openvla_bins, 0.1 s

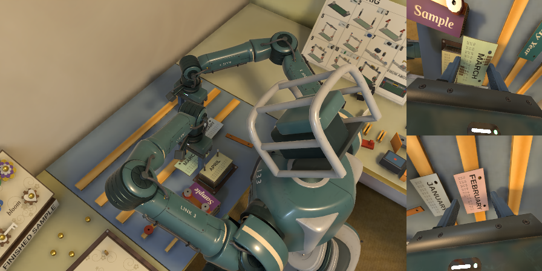R -45 -88 1352, -2 61 79, -82 -46 33, 67. L -34 73 1150, -3 61 79, -81 -47 34, 57. Base. Camera 1055, 3 -61 -79

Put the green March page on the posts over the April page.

128 128 128 128 128 128 156 145 126 130 128 128 129 132 128 128 128
